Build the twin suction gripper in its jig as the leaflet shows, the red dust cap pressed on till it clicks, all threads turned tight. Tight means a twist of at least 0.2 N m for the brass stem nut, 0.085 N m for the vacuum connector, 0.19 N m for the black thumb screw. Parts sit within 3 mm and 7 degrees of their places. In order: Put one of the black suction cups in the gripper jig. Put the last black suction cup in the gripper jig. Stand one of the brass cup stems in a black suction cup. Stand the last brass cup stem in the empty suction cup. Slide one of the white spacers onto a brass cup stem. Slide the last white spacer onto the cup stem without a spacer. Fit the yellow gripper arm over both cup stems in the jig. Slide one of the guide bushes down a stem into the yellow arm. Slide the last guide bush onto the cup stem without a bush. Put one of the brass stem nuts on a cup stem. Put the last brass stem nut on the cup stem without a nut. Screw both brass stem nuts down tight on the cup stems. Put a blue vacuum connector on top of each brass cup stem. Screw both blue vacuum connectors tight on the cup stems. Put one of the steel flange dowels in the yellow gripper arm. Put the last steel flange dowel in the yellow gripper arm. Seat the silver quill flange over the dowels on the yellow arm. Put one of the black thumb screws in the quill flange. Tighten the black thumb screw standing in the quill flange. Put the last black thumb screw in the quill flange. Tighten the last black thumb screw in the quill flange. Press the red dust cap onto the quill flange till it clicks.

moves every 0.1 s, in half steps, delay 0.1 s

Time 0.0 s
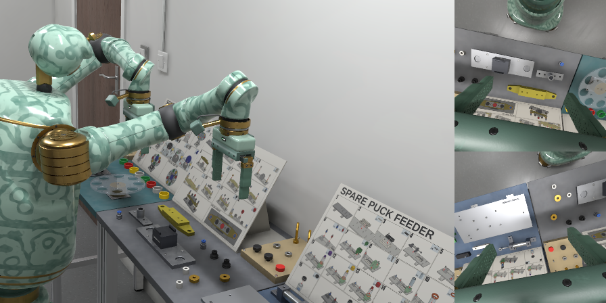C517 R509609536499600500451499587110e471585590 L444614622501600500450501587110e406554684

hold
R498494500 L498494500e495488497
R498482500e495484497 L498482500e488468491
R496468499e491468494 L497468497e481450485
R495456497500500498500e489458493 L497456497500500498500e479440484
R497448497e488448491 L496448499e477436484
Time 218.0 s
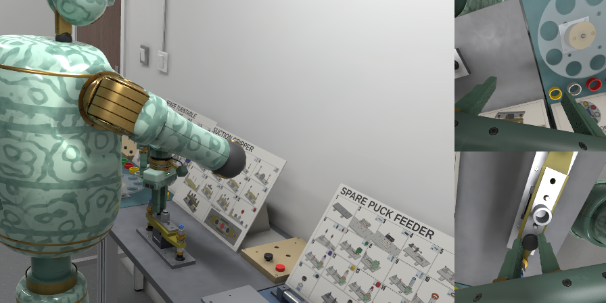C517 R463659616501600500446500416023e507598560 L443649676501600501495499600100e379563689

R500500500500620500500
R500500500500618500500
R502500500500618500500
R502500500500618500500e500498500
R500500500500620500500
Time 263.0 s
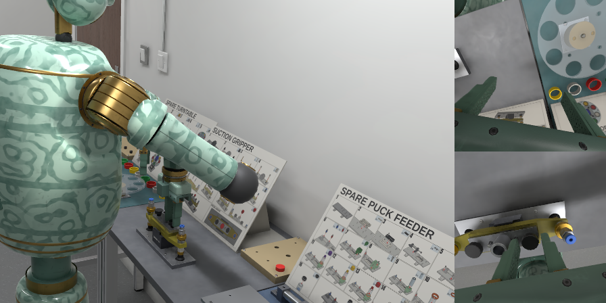C517 R475659596501600500564500423033e514604536 L443649676501600501495499600100e379562689

R500500500500382500500
R500500500502382500500
R499500498502382500500
R499498498500388498467e497508497
R500498500500430498500
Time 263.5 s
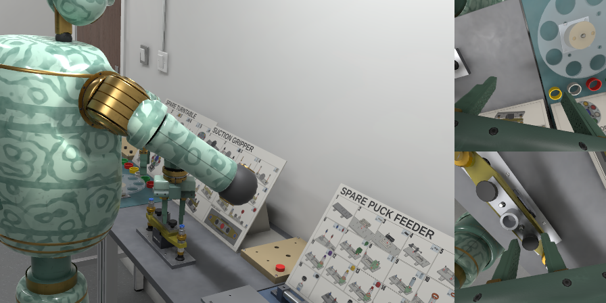C517 R475659596500600500597500523033e513605535 L443649676501600501495499600100e379562689

R500500500500476500500
R500500500
R500500500500508500500
R500500500500550500500
R500500500500594500500
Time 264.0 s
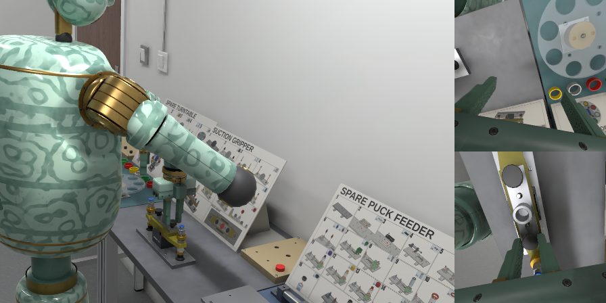C517 R475659596500600500589500546024e513606535 L443649676501600501495499600100e379563689

R500500500500614500500
R500500500500618500500e500500500
R500500500500620500500
R500500500500620500500
R500500500500620500500
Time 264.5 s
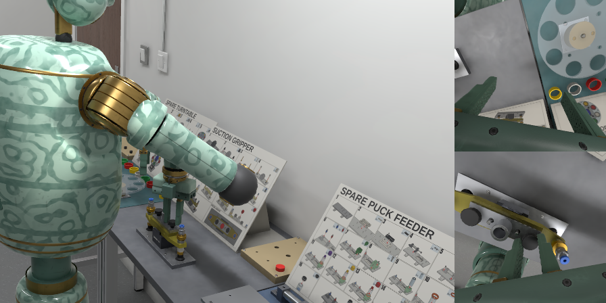C517 R475659596500600500589500454024e513605536 L443649676501600501495499600100e379563689

R500500500500620500500e500500500
R500500500500618500500
R500500500500618500500
R500500498500618500500
R500500498500618500500e500500498
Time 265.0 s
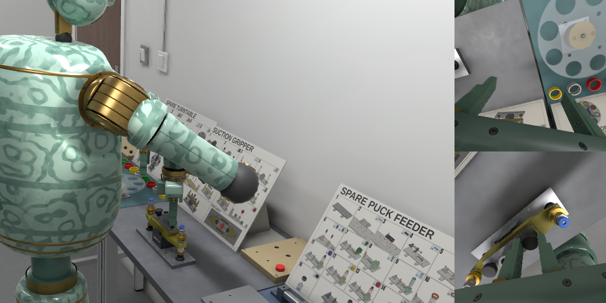C517 R475659596501600500498500400024e514604536 L443649676501600501495499600100e379562689

R500500498500618500500
R500500500500618500500
R500500500502618500500
R500500500502620500500
R500500498500618500500e500502498
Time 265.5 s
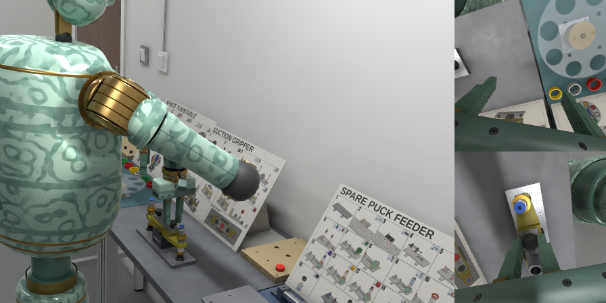C517 R475659596501600500410501457024e514603537 L443649676501600501495499600100e379562689

R500500498500618502500
R498500500500618502500
R498500500500618500500
R498500500500620500500e500500498
R500500500502612500500
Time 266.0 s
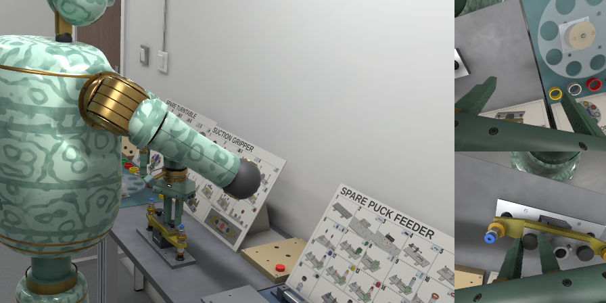C517 R475659596501600500421501562024e515602537 L443649676501600501495499600100e379563689

R500500500502570500500
hold
hold
hold
R498500500500500500510
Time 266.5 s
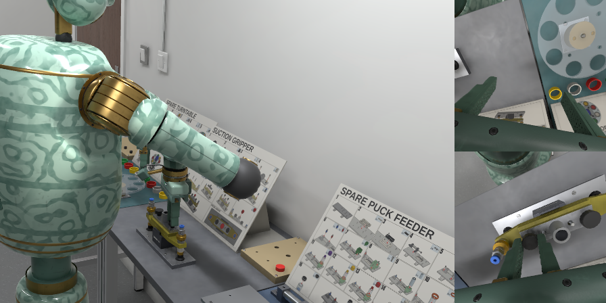C517 R475659596501600500464500593024e515602537 L443649676501600501495499600100e379562689

hold
R500500500
hold
R500500500502474500500
R498498500500426500500
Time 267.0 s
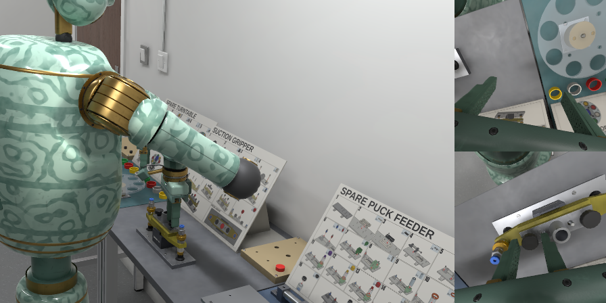C517 R475659596501600500462500592034e515602537 L443649676501600501495499600100e379562689

R499498498500392500500
R500500500500382500500e497506495
R500500500500382500500
R498498500500382500500
R498498500500382500500
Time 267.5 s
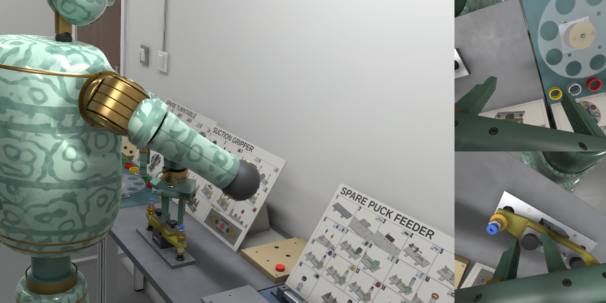C517 R475659596500600500400500507034e514602537 L443649676501600501495499600100e379562689

R500500500500382498500e497508497
R500500500500382498500
R500500498500382500500
R500500498500380500500
R500500500500382500500e496506499
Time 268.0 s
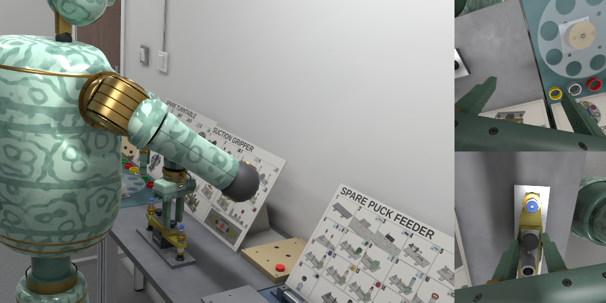C517 R475659596500600500440501420034e514603536 L443649676501600501495499600100e379562689

R498498500500382498500
R498498500500382498500
R500500500500382500500
R500500500500382500500e497508497
R500498500500382500500
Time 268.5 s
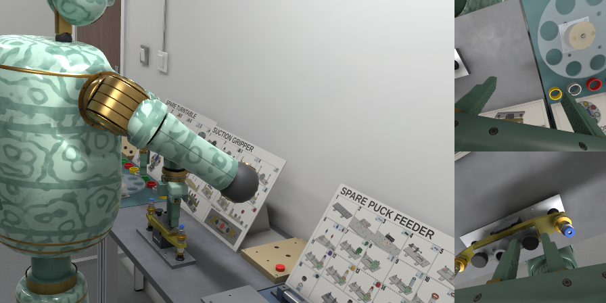C517 R475659596501600500555500417034e513604536 L443649676501600501495499600100e379563689

R498498500500382500500
R500500500500382500500
R500500498502382500500
R500500498502380500500e496508493
R500500500500382498500
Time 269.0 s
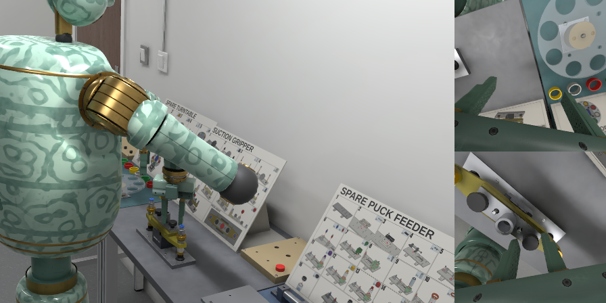C517 R475659596500600500600500501034e513605536 L443649676501600501495499600100e379563689

R500500500500408498467
R500498500500454500500
hold
hold
R498498500500528500500
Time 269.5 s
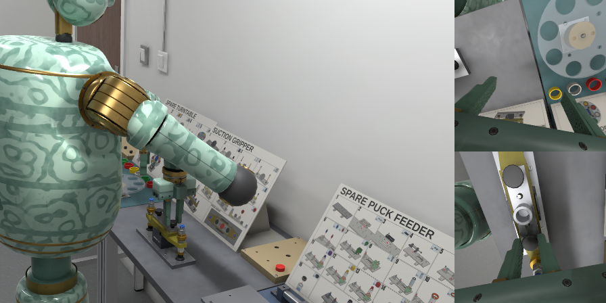C517 R475659596501600500585499552024e513605536 L443649676501600501495499600100e379563689

R498498500500574500500e499502498
R498498500500606500500
R500498500500618500500
R500498500502620500500
R500498500502618500500
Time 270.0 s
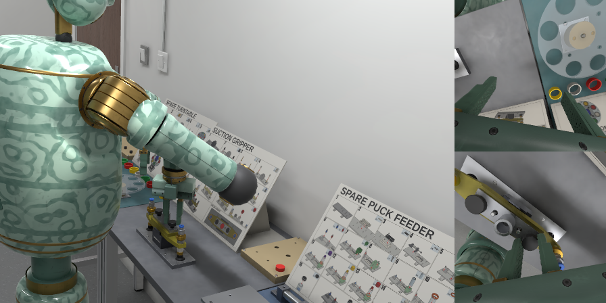C517 R475659596501600500593499464024e513605536 L443649676501600501495499600100e379562689

R500498498500618502500e500500498
R500500500500620502500
R498500500500618500500
R500498500500618500500
R500498500500618500500e500500498
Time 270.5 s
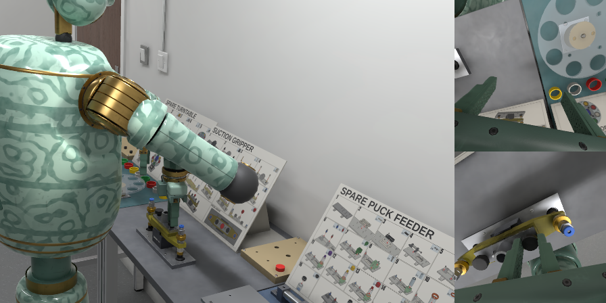C517 R475659596501600500520500402024e514604536 L443649676501600501495499600100e379562689

R500498500500620500500
R498500500502620500500
R498500500502618500500
R498498500500616500500
R500498500500618500500e500500502
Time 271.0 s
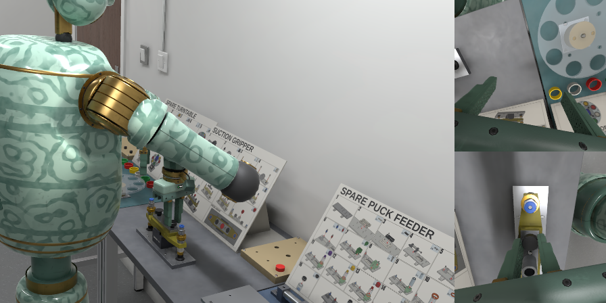C517 R475659596501600500415501448024e514603536 L443649676501600501495499600100e379562689

R500500500500618500500
R500500500500620500500
R500498500500618500500
R500498500502618500500e500500498
R500500500502620500500
